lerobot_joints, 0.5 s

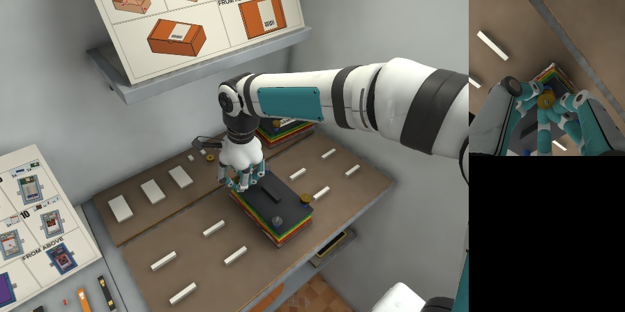R joints -3 10 104 0 65 99, 546 24 106, 0 0 -100, -10 -99 0, 21, tips 0 -22 147, 10 14 138, -5 16 141, -13 10 145, -13 -15 145. Torso joints 534. Base. Camera 186 309 648, 57 -42 -70, -60 -80 -1
{"j1.pos": -2.9, "j2.pos": 10.3, "j3.pos": 104.5, "j4.pos": -0.3, "j5.pos": 65.0, "j6.pos": 98.8, "grip.pos": 13, "thumb_x.pos": 0.0, "thumb_y.pos": -21.6, "thumb_z.pos": 147.5, "index_x.pos": 10.0, "index_y.pos": 13.8, "index_z.pos": 138.5, "middle_x.pos": -4.9, "middle_y.pos": 16.3, "middle_z.pos": 141.4, "ring_x.pos": -13.0, "ring_y.pos": 10.3, "ring_z.pos": 144.9, "little_x.pos": -12.6, "little_y.pos": -15.3, "little_z.pos": 145.2, "t1.pos": 534.4, "forward.pos": 0.0, "left.pos": 0.0, "turn_left.pos": 0.0}

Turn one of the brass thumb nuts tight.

{"j1.pos": -3.1, "j2.pos": 9.8, "j3.pos": 102.9, "j4.pos": -0.3, "j5.pos": 67.2, "j6.pos": 97.6, "grip.pos": 17, "thumb_x.pos": 0.0, "thumb_y.pos": -25.0, "thumb_z.pos": 146.9, "index_x.pos": 14.4, "index_y.pos": 9.7, "index_z.pos": 139.4, "middle_x.pos": -0.5, "middle_y.pos": 18.0, "middle_z.pos": 141.4, "ring_x.pos": -15.2, "ring_y.pos": 13.4, "ring_z.pos": 143.8, "little_x.pos": -16.6, "little_y.pos": -16.5, "little_z.pos": 144.9, "t1.pos": 534.4, "forward.pos": 0.0, "left.pos": 0.0, "turn_left.pos": 0.0}
